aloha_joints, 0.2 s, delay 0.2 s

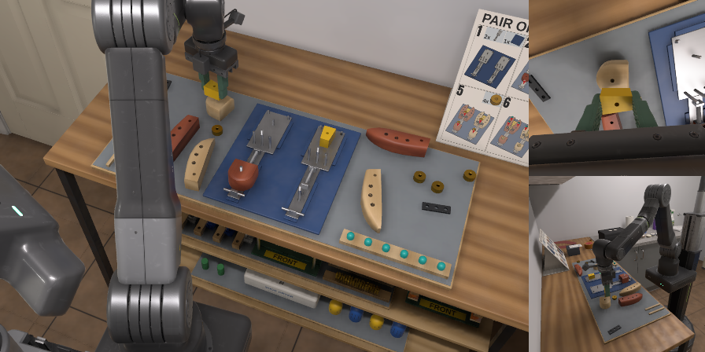R joints -17 43 71 0 66 35, 621 101 98, 0 0 -100, -31 -95 0, 39. Torso joints 453. Base. Camera -282 -285 993, 60 18 -78, 28 -96 0
[-0.294, 0.747, 1.237, -0.003, 1.157, 0.614, 0.35, 0.453, 0.000, 0.000, 0.000]

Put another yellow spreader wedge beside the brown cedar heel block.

[-0.179, 0.728, 1.273, 0.000, 1.142, 1.125, 0.26, 0.453, 0.000, 0.000, 0.000]
